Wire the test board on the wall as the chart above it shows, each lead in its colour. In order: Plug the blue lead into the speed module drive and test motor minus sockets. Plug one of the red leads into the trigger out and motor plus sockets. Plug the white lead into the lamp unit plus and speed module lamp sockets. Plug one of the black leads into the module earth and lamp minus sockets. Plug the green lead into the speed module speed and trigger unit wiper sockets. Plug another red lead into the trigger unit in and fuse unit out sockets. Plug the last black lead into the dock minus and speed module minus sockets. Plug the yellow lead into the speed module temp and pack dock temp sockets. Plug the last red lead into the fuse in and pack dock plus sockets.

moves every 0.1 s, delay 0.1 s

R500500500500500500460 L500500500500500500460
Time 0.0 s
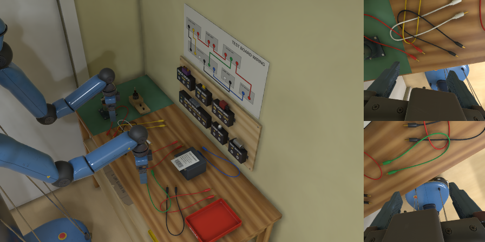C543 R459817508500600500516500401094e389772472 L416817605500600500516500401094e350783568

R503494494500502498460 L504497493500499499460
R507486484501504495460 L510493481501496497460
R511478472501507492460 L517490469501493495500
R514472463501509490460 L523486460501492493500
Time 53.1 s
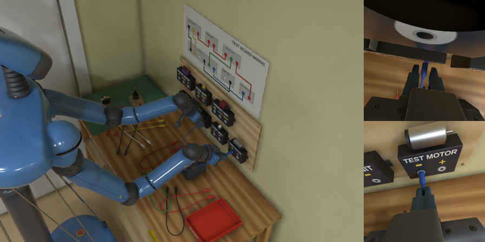C543 R551830542567561541552500415004e445822486 L526826594542587525552500415022e424789568

L504504502
hold
hold
hold
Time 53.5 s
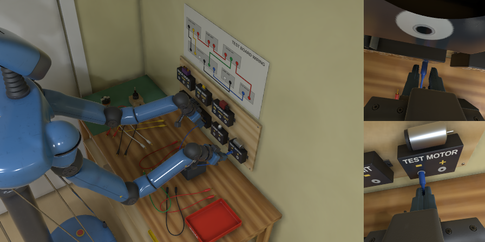C543 R552830542567562541552500415004e446822487 L526825593542587525552500415022e424788568

R511498506
R507498504
R503498502
R500498501
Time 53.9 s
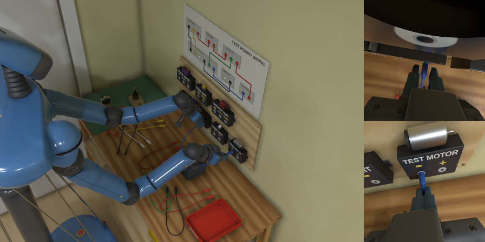C543 R552830542567562541552500415004e445822487 L526826594542587525552500415022e424788569

R500498501
hold
hold
hold
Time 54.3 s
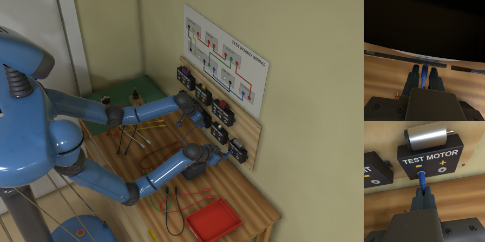C543 R552830542568561541552500415004e445823486 L527826595541587525552500415022e425788569

hold
hold
R499498500500500500518
hold
hold
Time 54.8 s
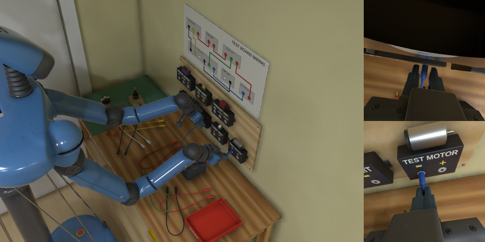C543 R552830542567561541552500414004e445823486 L527827594541587525552500415022e424788569

hold
hold
hold
R498499498 L497498498
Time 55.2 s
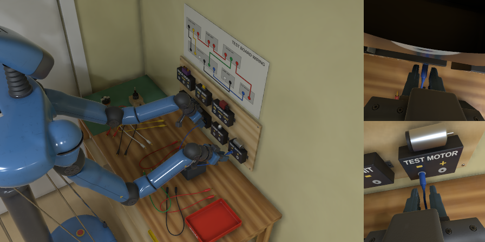C543 R552830542568561541552500415022e445823486 L527826594542587525552500415022e424788569

R493494496 L493494496
R483491490 L484491490
R472490482 L472490482
R463492479 L462492478
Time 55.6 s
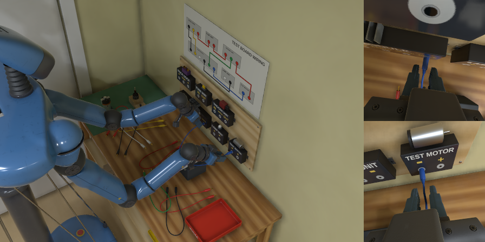C543 R547828539568561541552500415022e442824485 L522824591542587525552500415022e422793568

R457494482 L457495480
R460496492499500501500 L460499489501499500500
R470498505498499502500 L469503501501499499500
R482500510 L480504507
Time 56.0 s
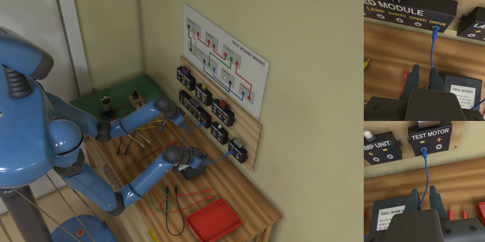C543 R529825534567562541552500415022e430830480 L505822585542587526552500415022e411808564

hold
hold
L500499499
hold
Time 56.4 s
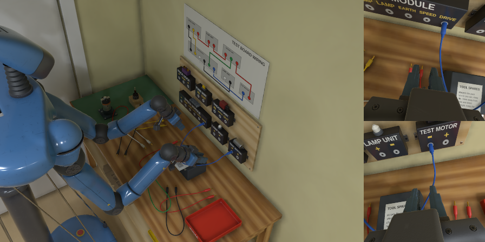C543 R527825536566563541553500415022e428831480 L501823587543587526553500415022e407811564

B500496500
B500485499
B499471498
B499461497
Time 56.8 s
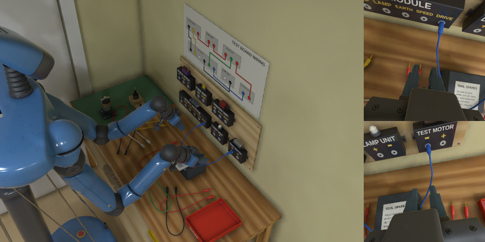C543 R528825534567563540552499415022e430831478 L503823584543587526553499415022e408811562

R503501495501500501500 B499459497
R501500497 B500466497
B500479499
hold
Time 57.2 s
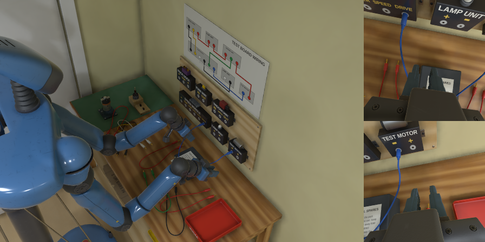C543 R538826515566563541552501414022e438831463 L513823566542587526552501414022e417811547

hold
hold
hold
hold
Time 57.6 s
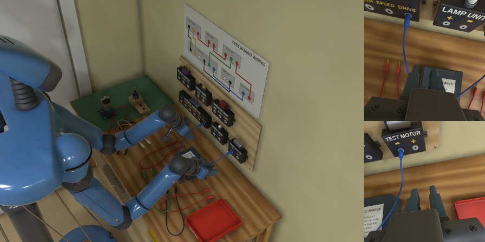C543 R537825518566563540552500415022e439831462 L512823569543587526552500415022e418811546

hold
hold
hold
hold
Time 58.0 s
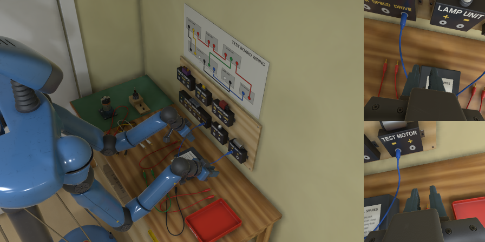C543 R538825516566563540552500414022e439831462 L513823567543587526552500414022e418811546

hold
R495500508499500501500 L494500508501500499500
R488500519499500502500 L486500517501499499500
R482500531498499503500 L478501528501499498500
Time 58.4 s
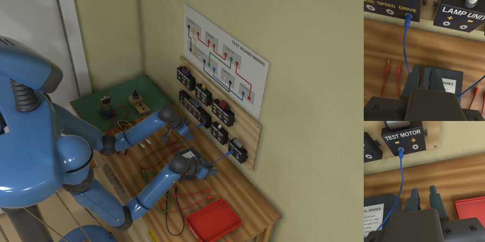C543 R536825519566564540552500414022e439831463 L511823570543586527552500415022e417812546

R477500538497499504500 L473503535502499497500
R475500541497499504500 L471507537502498497500
R476500541498499504500 L473511535502498497500
R476500540498499504500 L478520528502499498500
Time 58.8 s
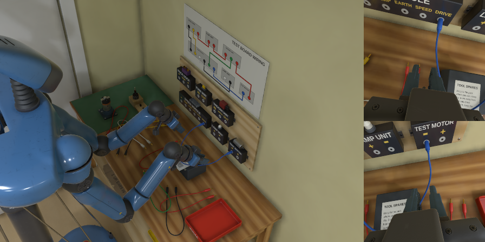C543 R526825536561569538553500415022e439829470 L499825585546584530554500416022e409819552

R477500538497499504500 L484529520501499498500
R481500532498500504500 L490535512501499499500
R485500524499500503500 L495537506
R492500513 L499531501
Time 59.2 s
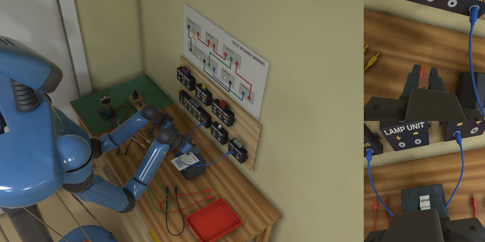C543 R518826551558573536553500415022e440826479 L494836593548582531555500417022e398825553

R498500504 L500523499
L500512499
hold
hold
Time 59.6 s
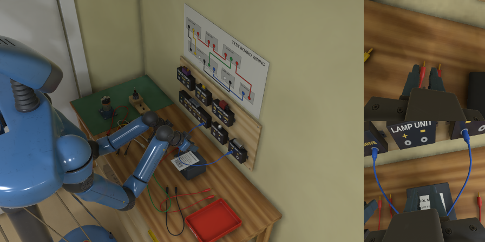C543 R516826554557574536553500415022e440825481 L493847593548582532555500417022e394827552

hold
L499508499
L499516499
L500519499500501500500
L500518500
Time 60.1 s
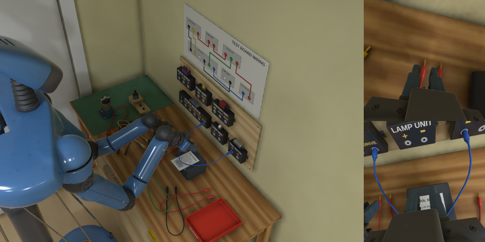C543 R516826554557574536554500416022e440825481 L493849593548582532555500417022e393827552

L499515500
L499511500
L500506500
hold
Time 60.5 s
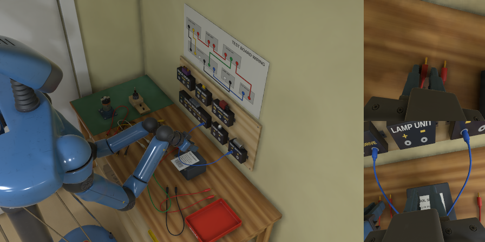C543 R516826554557574536554500416022e440825481 L493857593548582531554500416022e391828551

hold
hold
L500501500500500500478
hold
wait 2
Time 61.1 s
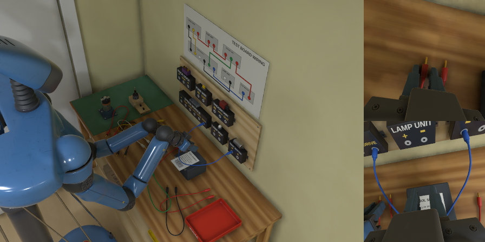C543 R516826554557574536554500416022e440825481 L493857593548582531554500416022e391828551

hold
hold
L500495500
L500485500
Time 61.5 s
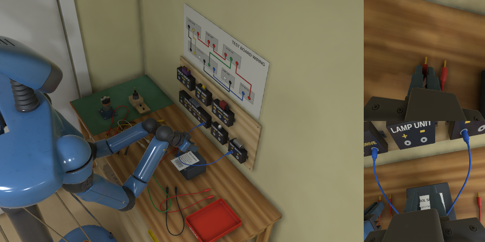C543 R516826554557574536554500416022e440825481 L493857593548582531554500416011e391828551

R497499505499500501500 L500472501
R492499513 L499461501
R485500523498499502500 L495457504
R478501534497499504500 L489459509
